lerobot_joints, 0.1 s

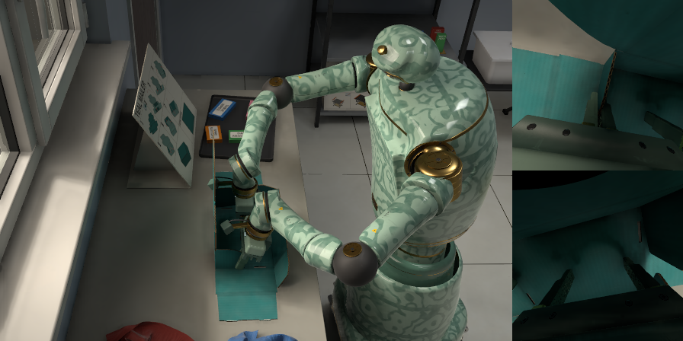R joints 98 1 -98 72 113 -95 104, 546 39 735, 0 0 -100, -6 -100 0, 90. L joints 94 45 -94 108 86 -86 91, 568 194 744, 31 -2 -95, -5 -100 0, 3. Torso joints 174. Base. Camera 689 1274 1941, -11 -77 -63, -99 11 4
{"right_j1.pos": 97.8, "right_j2.pos": 1.4, "right_j3.pos": -97.8, "right_j4.pos": 72.0, "right_j5.pos": 112.7, "right_j6.pos": -95.4, "right_j7.pos": 103.9, "right_grip.pos": 82, "left_j1.pos": 93.9, "left_j2.pos": 44.9, "left_j3.pos": -94.0, "left_j4.pos": 108.1, "left_j5.pos": 85.6, "left_j6.pos": -85.9, "left_j7.pos": 90.5, "left_grip.pos": 3, "t1.pos": 173.5, "forward.pos": 0.0, "left.pos": 0.0, "turn_left.pos": 0.0}

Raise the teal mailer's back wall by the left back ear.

{"right_j1.pos": 96.8, "right_j2.pos": 1.0, "right_j3.pos": -98.1, "right_j4.pos": 70.7, "right_j5.pos": 112.2, "right_j6.pos": -95.0, "right_j7.pos": 103.1, "right_grip.pos": 82, "left_j1.pos": 92.2, "left_j2.pos": 44.0, "left_j3.pos": -94.3, "left_j4.pos": 105.7, "left_j5.pos": 85.1, "left_j6.pos": -84.5, "left_j7.pos": 88.8, "left_grip.pos": 3, "t1.pos": 172.4, "forward.pos": 0.2, "left.pos": 0.0, "turn_left.pos": 0.0}
